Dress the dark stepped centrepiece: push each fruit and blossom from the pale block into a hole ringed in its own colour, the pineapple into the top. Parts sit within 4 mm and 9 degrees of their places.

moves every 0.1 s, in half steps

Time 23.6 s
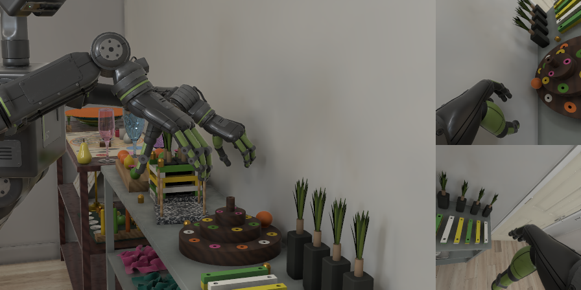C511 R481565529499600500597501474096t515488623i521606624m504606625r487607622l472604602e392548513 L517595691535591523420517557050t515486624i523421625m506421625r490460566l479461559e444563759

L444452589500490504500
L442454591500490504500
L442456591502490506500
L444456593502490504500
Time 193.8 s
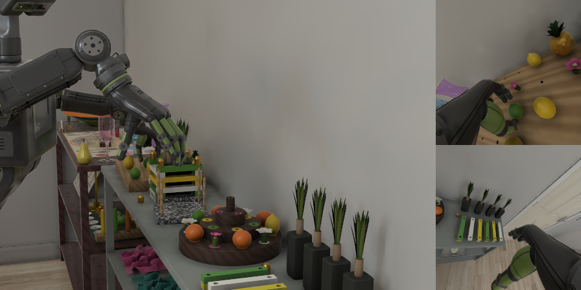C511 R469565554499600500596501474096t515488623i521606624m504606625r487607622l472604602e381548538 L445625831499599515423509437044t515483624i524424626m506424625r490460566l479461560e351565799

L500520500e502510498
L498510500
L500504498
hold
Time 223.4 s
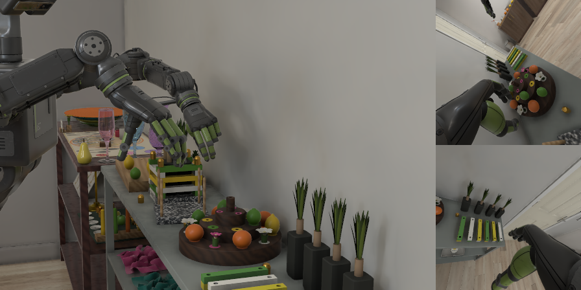C511 R470565554499600500596501474096t515488623i521606624m504606625r487607622l472604602e380547538 L495590690534594498476511596044t515483624i523423625m506424625r490460566l479461560e438539779

L436488591500488506500
L436486591500488506500
L436488591500488504500
L436490593498486504500
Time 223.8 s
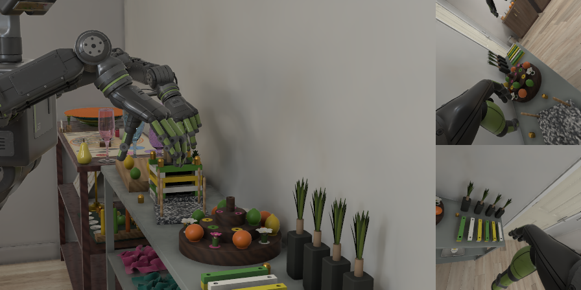C511 R470565554499600500596501474096t515488623i521606624m504606625r487607622l472604602e380547538 L481588709531595500467511594044t515483624i523423625m506424625r490460566l479461560e419541795

L436490591498486506500
L436492593498486506500
L436494593498484504500
L436494591500484504500
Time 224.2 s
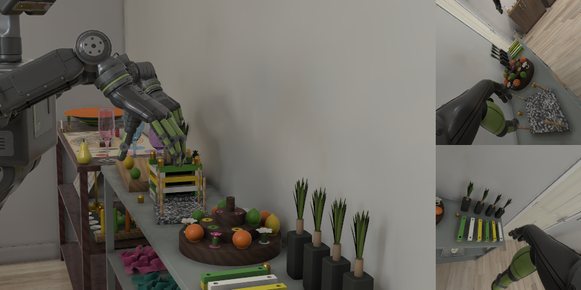C511 R470565554499600500596501474096t515488623i521606624m504606625r487607622l472604602e381547538 L468586728529596501456512589044t515483624i523423625m506424625r490460566l479461560e394546805

L436494591500484506500
L438496593498484506500e378540500
L440496593498482506500e384544490
L440500593498482506500e388544480
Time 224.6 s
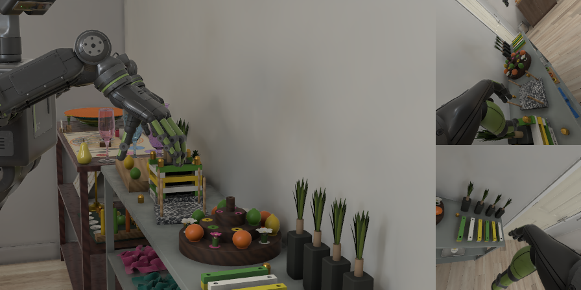C511 R470565554499600500596501474096t515488623i521606624m504606625r487607622l472604602e381547538 L456586745526597503447512584044t515483624i523423625m506424625r490460566l479461560e368555805

L442506595498482506500e396538472
L448516595498482506500e407530468
L460534593498480506500e425522469
L474550592498480506500e444516473
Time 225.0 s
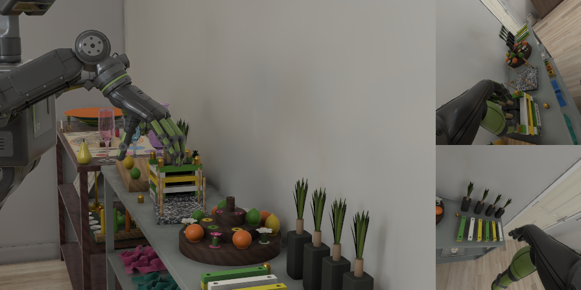C511 R469565554499600500596501474096t515488623i521606624m504606625r487607622l472604602e381548538 L442590767521598504434512574044t515483624i523423625m506424625r490460566l479461560e347562798

L480560592498480506500e460516475
L484562590498478506500e468514479
L485566576498478506500
L487568560500482506500
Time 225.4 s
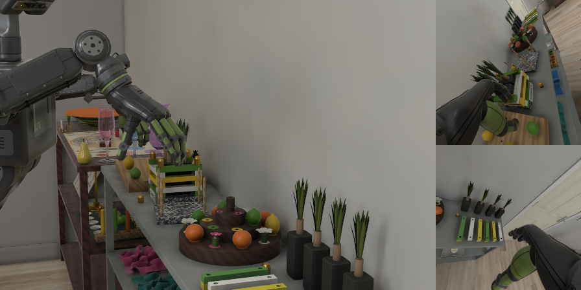C511 R469565554499600500596501474096t515488623i521606624m504606625r487607622l472604602e381547538 L438603785516599504423510562044t515483624i523423625m506424625r490460566l479461560e340565794

L491562538500488504500
L496554520
L500540508
L502528502e500510498
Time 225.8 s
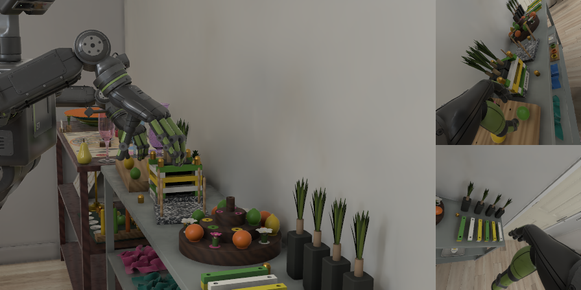C511 R469565554499600500596501474096t515488623i521606624m504606625r487607622l472604602e381547538 L437614791514599504419509558044t515483624i523423625m506424625r490460566l479461560e339565793

L500518500e500510498
L500510500
hold
hold
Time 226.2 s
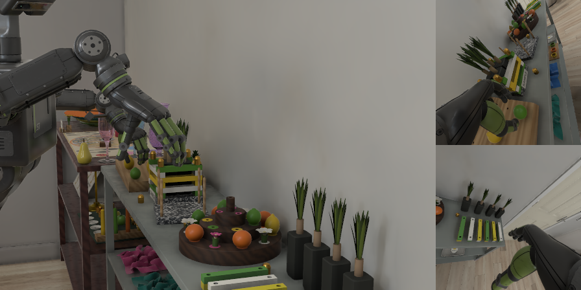C511 R469565554499600500596501474096t515488623i521606624m504606625r487607622l472604602e381547538 L437618791514599505419509558044t515483624i523423625m506424625r490460566l479461560e339567793

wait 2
L502500500
L504500498
L504500498
L502500498
